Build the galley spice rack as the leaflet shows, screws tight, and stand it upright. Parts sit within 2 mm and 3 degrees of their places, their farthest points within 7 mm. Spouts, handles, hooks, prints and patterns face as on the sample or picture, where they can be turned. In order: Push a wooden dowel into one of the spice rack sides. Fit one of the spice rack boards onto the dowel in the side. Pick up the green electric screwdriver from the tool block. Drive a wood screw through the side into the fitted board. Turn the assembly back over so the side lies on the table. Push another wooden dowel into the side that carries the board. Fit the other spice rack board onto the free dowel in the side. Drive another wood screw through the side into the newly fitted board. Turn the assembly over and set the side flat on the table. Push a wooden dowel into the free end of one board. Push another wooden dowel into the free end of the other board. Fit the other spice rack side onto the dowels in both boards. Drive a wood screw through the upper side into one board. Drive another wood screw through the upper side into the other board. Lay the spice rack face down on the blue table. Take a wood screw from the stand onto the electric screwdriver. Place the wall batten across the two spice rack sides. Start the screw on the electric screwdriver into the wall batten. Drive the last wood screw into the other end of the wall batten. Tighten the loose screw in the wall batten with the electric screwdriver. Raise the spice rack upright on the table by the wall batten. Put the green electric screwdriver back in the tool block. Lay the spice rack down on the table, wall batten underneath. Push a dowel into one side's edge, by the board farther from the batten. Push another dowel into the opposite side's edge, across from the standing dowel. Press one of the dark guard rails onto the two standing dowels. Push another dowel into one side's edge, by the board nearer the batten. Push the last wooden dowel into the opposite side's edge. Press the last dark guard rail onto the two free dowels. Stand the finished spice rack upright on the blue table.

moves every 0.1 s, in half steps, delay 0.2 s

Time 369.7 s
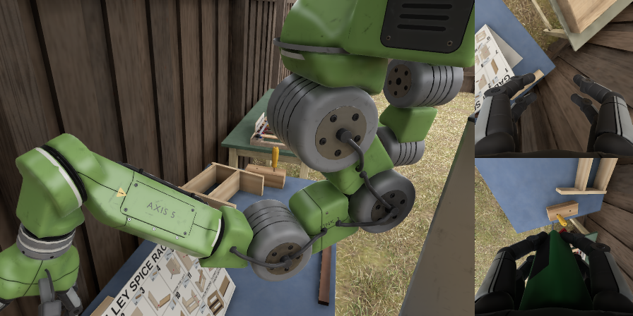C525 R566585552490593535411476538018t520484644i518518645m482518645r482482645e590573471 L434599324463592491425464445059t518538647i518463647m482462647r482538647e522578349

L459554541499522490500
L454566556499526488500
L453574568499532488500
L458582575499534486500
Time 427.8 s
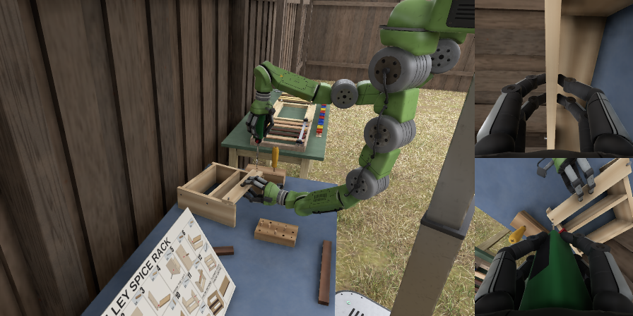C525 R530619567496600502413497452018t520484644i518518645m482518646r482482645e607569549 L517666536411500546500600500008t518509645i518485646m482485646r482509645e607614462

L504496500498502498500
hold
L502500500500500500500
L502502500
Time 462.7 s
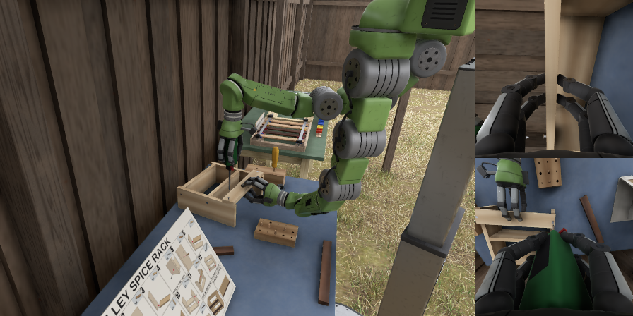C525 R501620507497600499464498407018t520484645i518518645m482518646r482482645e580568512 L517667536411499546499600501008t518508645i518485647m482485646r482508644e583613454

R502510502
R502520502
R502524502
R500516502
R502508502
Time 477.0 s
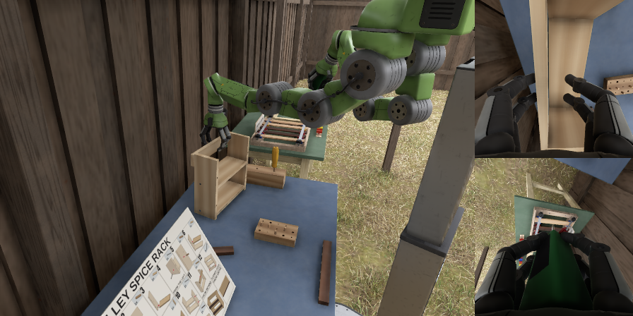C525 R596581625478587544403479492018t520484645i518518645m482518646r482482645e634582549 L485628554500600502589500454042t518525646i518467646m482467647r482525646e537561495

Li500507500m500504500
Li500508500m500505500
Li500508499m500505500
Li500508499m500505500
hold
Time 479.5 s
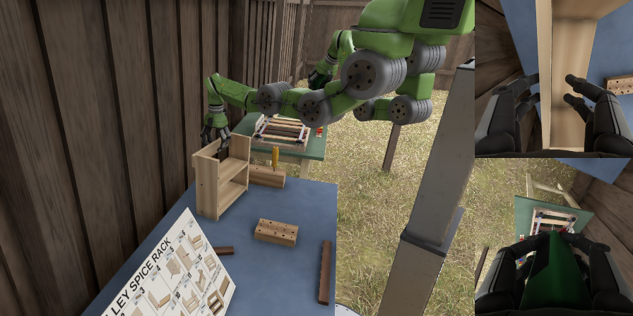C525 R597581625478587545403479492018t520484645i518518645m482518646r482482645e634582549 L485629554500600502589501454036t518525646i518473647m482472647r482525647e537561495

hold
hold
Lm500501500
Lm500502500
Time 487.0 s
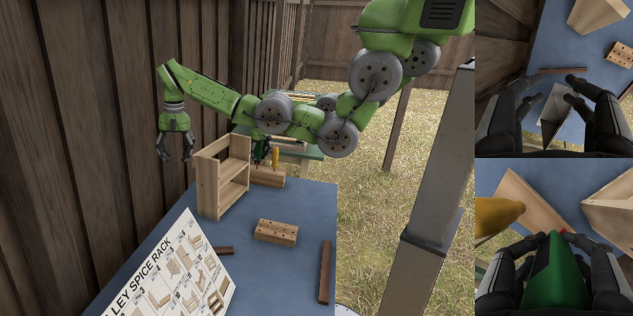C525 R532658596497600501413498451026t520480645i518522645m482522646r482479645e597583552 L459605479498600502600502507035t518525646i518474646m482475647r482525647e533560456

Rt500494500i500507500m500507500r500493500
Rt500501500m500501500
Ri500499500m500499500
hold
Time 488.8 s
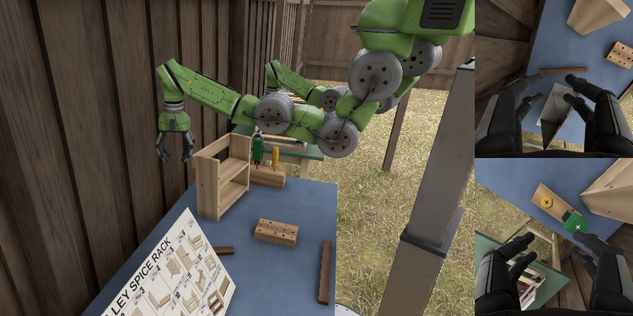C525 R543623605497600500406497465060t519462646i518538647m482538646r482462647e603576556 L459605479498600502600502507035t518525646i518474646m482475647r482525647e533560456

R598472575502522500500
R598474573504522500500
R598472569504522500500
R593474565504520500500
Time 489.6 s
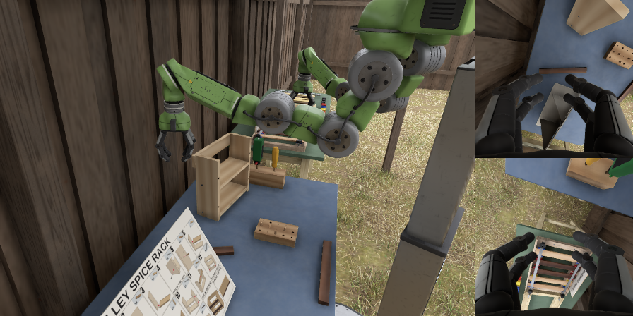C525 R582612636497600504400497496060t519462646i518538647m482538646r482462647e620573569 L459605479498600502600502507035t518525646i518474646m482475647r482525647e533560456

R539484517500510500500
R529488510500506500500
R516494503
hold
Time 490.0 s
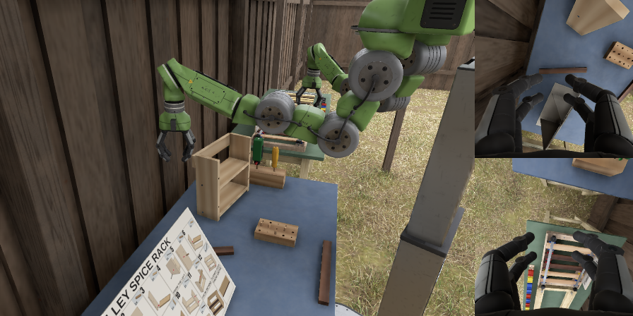C525 R594607643497600505400496506060t519462646i518538647m482538646r482462647e625569572 L459605479498600502600502507035t518525646i518474646m482475647r482525647e533560456

hold
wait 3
R500498496
R498498496
hold
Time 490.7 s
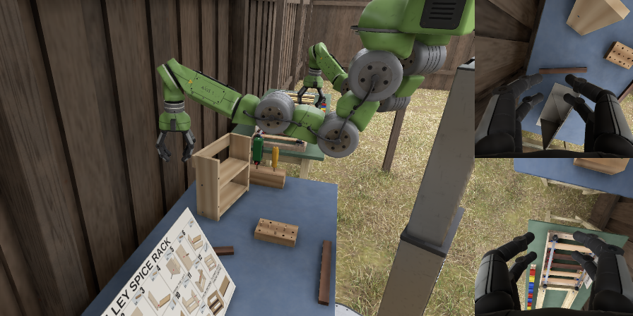C525 R595607643497600505400497506060t519462646i518538647m482538646r482462647e626569572 L459605479498600502600502507035t518525646i518474646m482475647r482525647e533560456

hold
hold
B500502498
B501508486
B501518469
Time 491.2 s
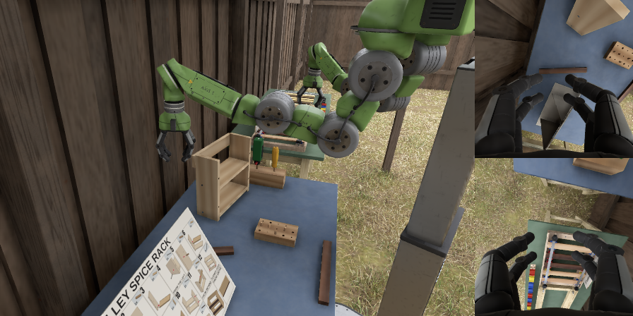C525 R595607643497600505400497506060t519462646i518538647m482538646r482462647e626569572 L459605479498600502600502507035t518525646i518474646m482475647r482525647e533560456

B502524457
B502523460
B501515475
hold
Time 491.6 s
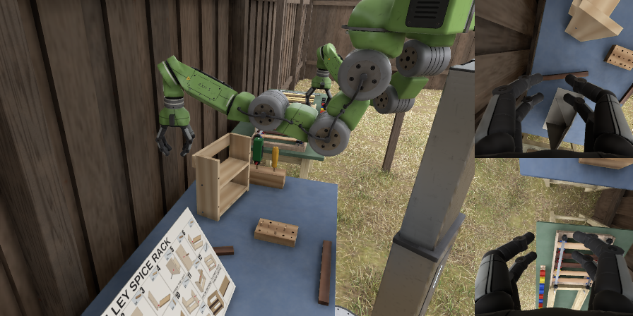C525 R605607641497600505401497514060t519462646i518538647m482538646r482462647e630569568 L457605489498600502600502500035t518525646i518474646m482475647r482525647e528560459

hold
hold
hold
hold
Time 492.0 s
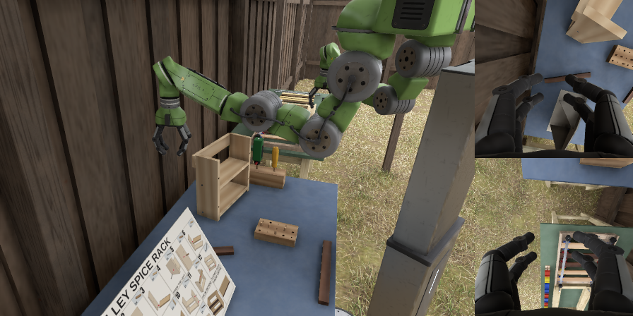C525 R608606638498600505402497518060t519462646i518538647m482538646r482462647e632569565 L453605492498600503600502496035t518525646i518474646m482475647r482525647e525560461

hold
hold
hold
hold
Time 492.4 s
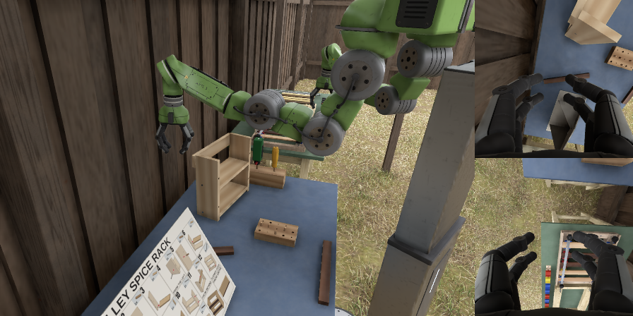C525 R610607640497600505402496518060t519462646i518538647m482538646r482462647e632569566 L455605494498600502600502495035t518525646i518474646m482475647r482525647e525560461

hold
L521494512496500504500t500503500i500497500m500497500r500503500
L540496525493502511500t500505500i500495500m500494500r500506500
L557504536491504515500m500495500r500505500
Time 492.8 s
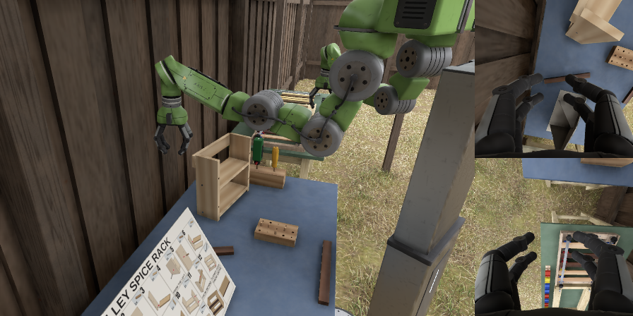C525 R609607639498600505402497518060t519462646i518538647m482538646r482462647e632569565 L455605493498600502600502496035t518525646i518474646m482475647r482525647e525560461

L570510545489504519500
L587514556488504523500
L599518565488504529500
L606528568493506535500
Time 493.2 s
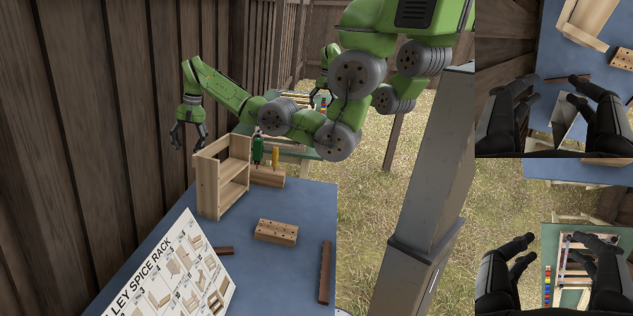C525 R609607639498600505402497518060t519462646i518538647m482538646r482462647e632569565 L467606502485599495599514493044t518530646i518470647m482470647r482530647e536565463

L603540566497508540500
L599556561504510546500
L590568555508514550500
L576580548512516553500
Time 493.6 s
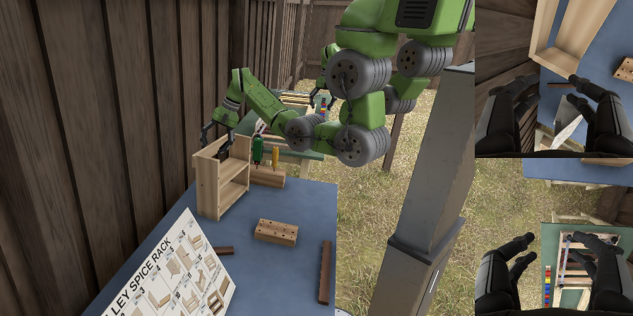C525 R610607639497600505402497518060t519462646i518538647m482538646r482462647e632569566 L488612517459591493591540487044t518530646i518470647m482470647r482530647e556576463

L562588543516518553500
L551590536518520553500
L545588533520522553500
L540586529520522551500
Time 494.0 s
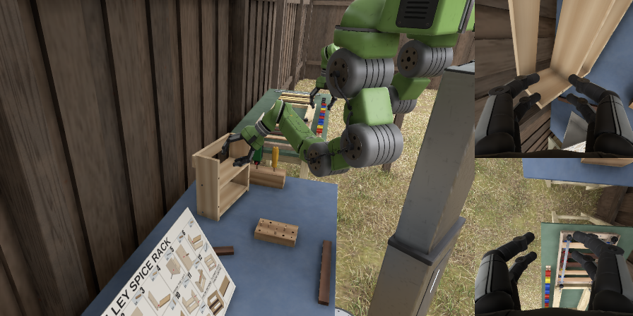C525 R610607639497600505402497518060t519462646i518538647m482538646r482462647e632569566 L501627527431572504571569483045t518530646i518470647m482470647r482530647e571591452

L534580525522522548500
L526574522521522544500
L519566519519522543500
L513552513517522539500
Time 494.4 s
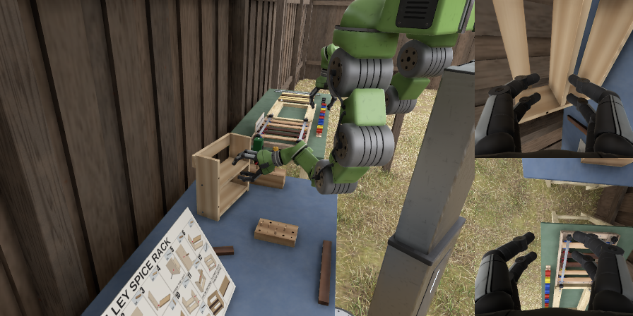C525 R610607639497600505402497518060t519462646i518538647m482538646r482462647e632569566 L510645535411537527534593488045t518530646i518470647m482470647r482530647e575601444

L505536510517520533500
L498524506514516527500
L494514504512512521500
L485504507505506512500
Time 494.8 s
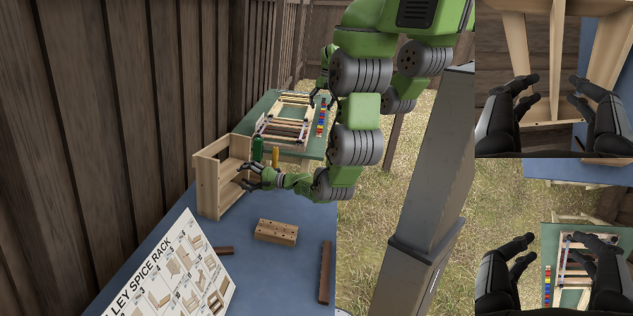C525 R610607639497600505402497518060t519462646i518538647m482538646r482462647e632569566 L513654539410508543508600497045t518530646i518470647m482470647r482530647e575607446

L477500508502502504500
L482498505
L494500500500500500500
hold
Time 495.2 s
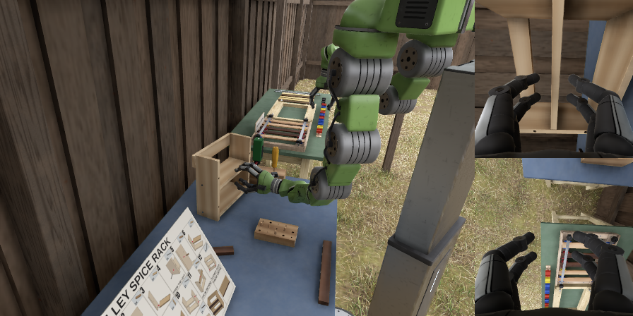C525 R610607639497600505402497518060t519462646i518538647m482538646r482462647e632569566 L510655541412500547500600500045t518530646i518470647m482470647r482530647e575609450

L500498496
L498498498t500498500i500503500m500503500r500497500
L484500503t500496500i500506499m500507499r500494499
L469502508t500483495i500526492m500526492r500474492
L457504515500498500500t500498500i500502500m500502500r500498500
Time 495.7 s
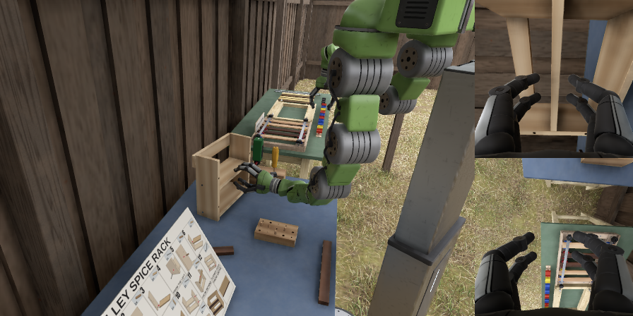C525 R610607639497600505402497518060t519462646i518538647m482538646r482462647e632569566 L510655541412500547500600500044t518530646i518470647m482470647r482530647e574609450

L450502522t500488497i500517495m500516495r500483495
L450500524t500507503i500489504m500488504r500512504
L454498522m500491502r500509502
L463498515i500487503m500487503r500512503
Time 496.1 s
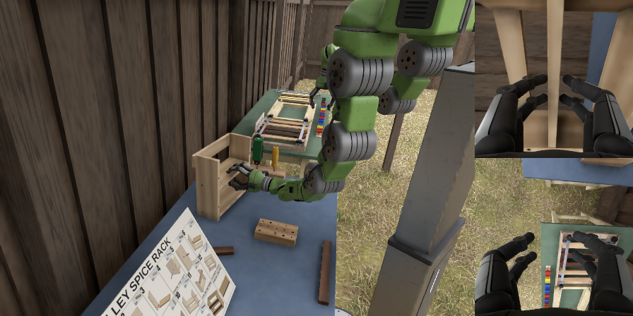C525 R610607639497600505402497518060t519462646i518538647m482538646r482462647e632569566 L500656545411499546499600500018t518519644i518485643m482485644r482515644e572609456

L475498510i500494501m500494501
L486498503i500498500m500498500r500502500
hold
hold
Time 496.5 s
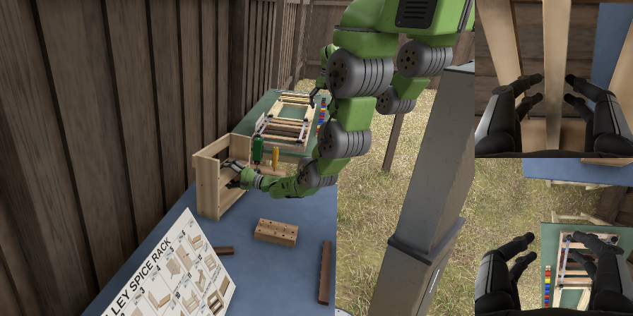C525 R610607639497600505402497518060t519462646i518538647m482538646r482462647e632569566 L493656549411500546499600500036t518526647i518474647m482473647r482526646e568608463

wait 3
L498500498
hold
L498498496
hold
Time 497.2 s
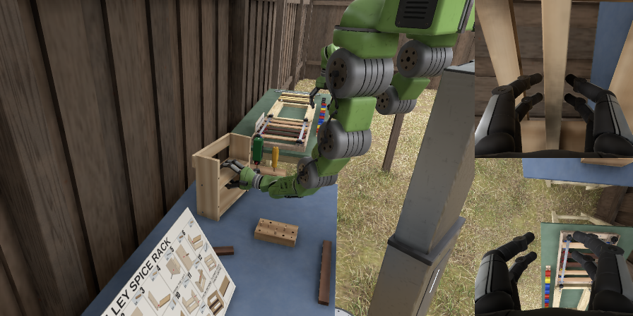C525 R610607639497600505402497518060t519462646i518538647m482538646r482462647e632569566 L492656549411500546500600500036t518526647i518474647m482474646r482526646e568607463

hold
Lt500497500i500503500m500502500r500498500
L502498498t500495500i500505500m500505500r500496500
Lt500495500
Lt500495500i500505500m500505500r500496500
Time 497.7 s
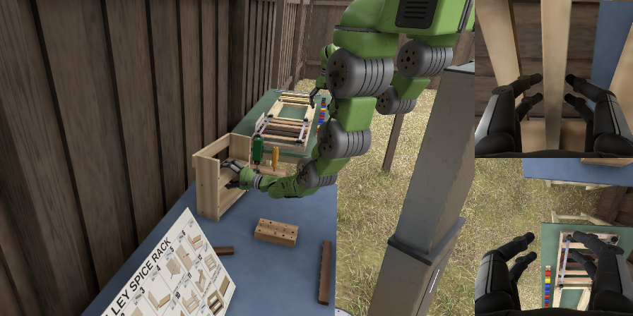C525 R610607639497600505402497518060t519462646i518538647m482538646r482462647e632569566 L492656549411500546500600500036t518526647i518474647m482474646r482526646e568607463

Lt500495500i500505500m500505500r500496500
Lt500495500i500505500m500505500r500496500
Lt500495500i500505500m500505500r500496500
Lt500495500i500505500m500505500r500496500
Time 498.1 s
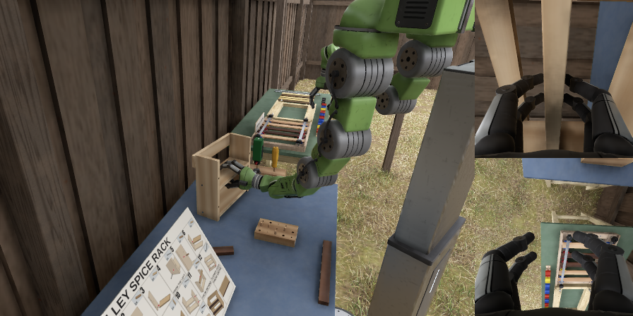C525 R610607639497600505402497518060t519462646i518538647m482538646r482462647e632569566 L492656549411500546500600500025t518520647i518479647m482479646r482522646e568607463

Lt500495500i500505500m500505500r500496500
Lt500497500i500505500m500505500r500496500
L500498498t500500499i500500499m500501500r500496500
Lt500500499i500500499m500500499r500496500
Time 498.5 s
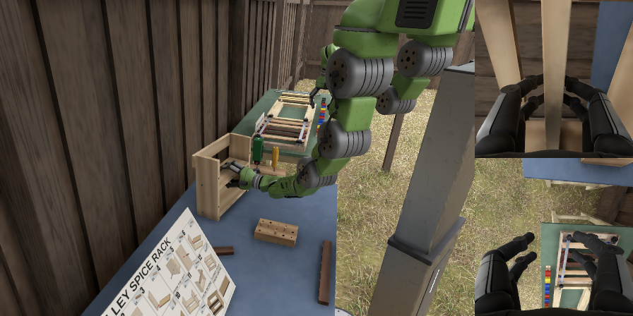C525 R610607639497600505402497518060t519462646i518538647m482538646r482462647e632569566 L492656549411500546500600500013t518514647i518485647m482485647r482517646e568607463

Lr500496500
Lt500491496i500513495m500513495r500490496
Lt500475487i500534481m500534481r500469482
Lt500464476i500549463m500549463r500454464
Lt500461473i500550457m500551457r500451458
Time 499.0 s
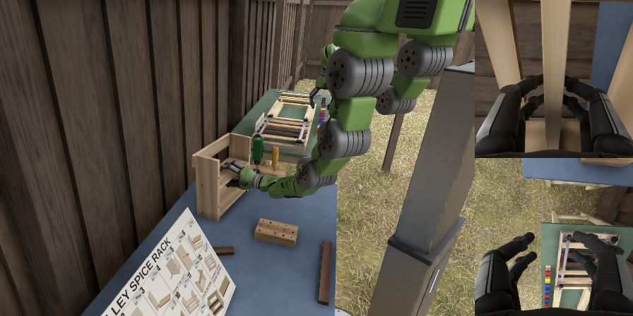C525 R610607639497600505402497518060t519462646i518538647m482538646r482462647e632569566 L492656549411500546500600500012t518513646i518485646m482485646r482513647e568607463

Lt500462473i500550458m500550458
hold
L502496496r500452459
L502480496
L502460498502498498500
L500450500506488496500
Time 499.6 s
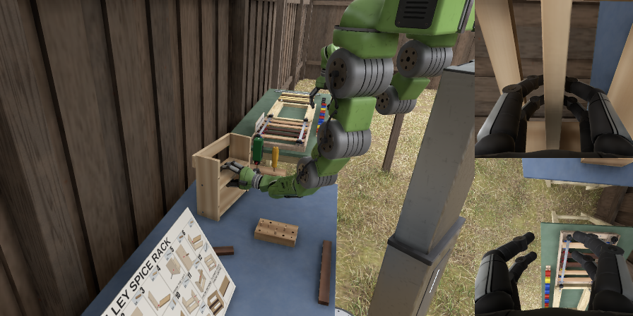C525 R610607639497600505402497518060t519462646i518538647m482538646r482462647e632569566 L492656549411500546500600500008t518512645i518488645m482488645r482512645e568607463

L500452500507478489500i500548460m500548460r500451458
L502460496509468483500
L502462496510462479500
L502466494512460477500
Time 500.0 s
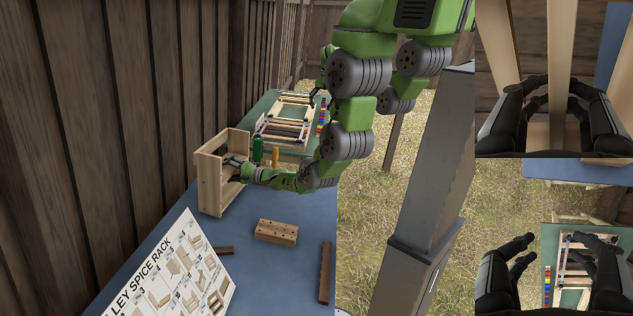C525 R609607639498600505402497518060t519462646i518538647m482538646r482462647e632569565 L492650549409502541503600501007t518512646i518489645m482489645r482513646e569607461

L501474490512460475500
L499476488512462473500
L499478486512464471500
L499480482514464471500
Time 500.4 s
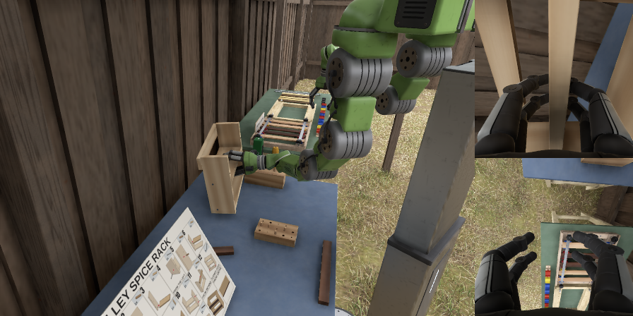C525 R609607640497600505402497518060t519462646i518538647m482538646r482462647e632569565 L492645546402518513519597512007t518512646i518489645m482489645r482513646e569603469

L496482480516464471500
L494488478516466469500
L494494478516466469500
L492498477518468469500
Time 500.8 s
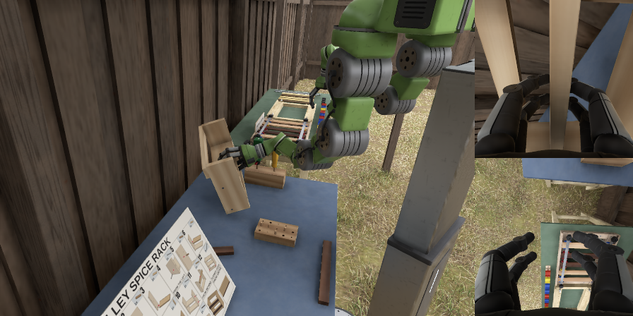C525 R609607639497600505402497518060t519462646i518538647m482538646r482462647e632569565 L492644542408538491534590528007t518512646i518489645m482489645r482513646e567598475

L492502475520468468500
L490506473520468468500
L490510473520468468500
L490516471522470468500
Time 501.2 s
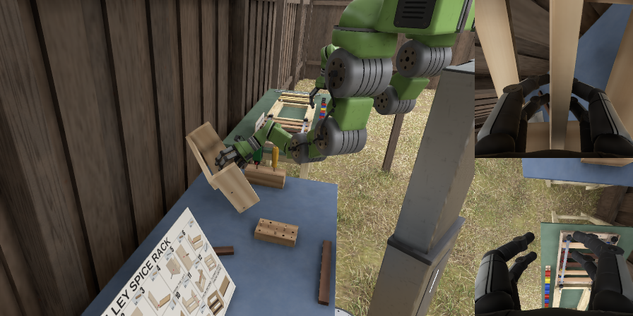C525 R609607640497600505402497518060t519462646i518538647m482538646r482462647e632569565 L491646538423560477545576546008t518512646i518489645m482489645r482513646e563594479

L488522471524470468500r500451457
L486526469524470468500
L488530469524470468500
L488534469524472468500
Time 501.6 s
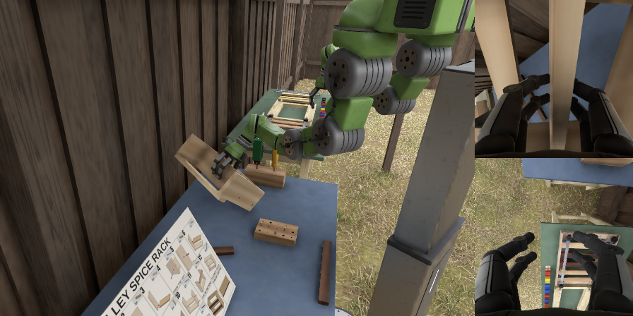C525 R609607639497600505402497518060t519462646i518538647m482538646r482462647e632569565 L489652532445579472548557567008t518512646i518489645m482489645r482513646e557591480

L488536471524472470500
L488538473522474472500
L490538475522476474500
L490534479522478476500
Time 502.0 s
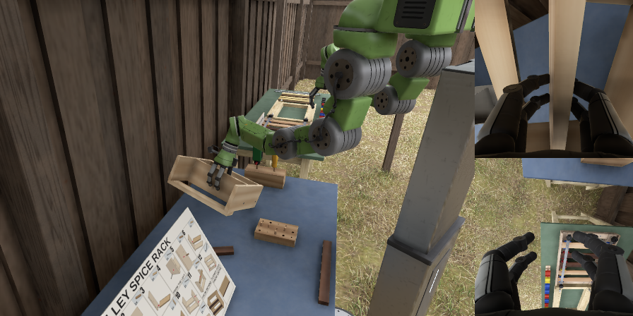C525 R609607639497600505402497518060t519462646i518538647m482538646r482462647e632569565 L487661526471593477543534584008t518512646i518489645m482489645r482513646e549590477

L495532482520478478500i500548461m500548461r500451456
L497526488517480483500
L497524490515484487500
L500524494510492493500
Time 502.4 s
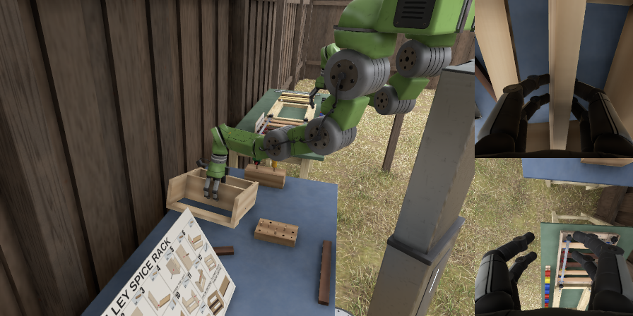C525 R609607639497600505402497518060t519462646i518538647m482538646r482462647e632569565 L485670522489598486533517593008t518512646i518489645m482489645r482513646e542590475

L502526498
L502520500502500500500
L504514498
L504504496
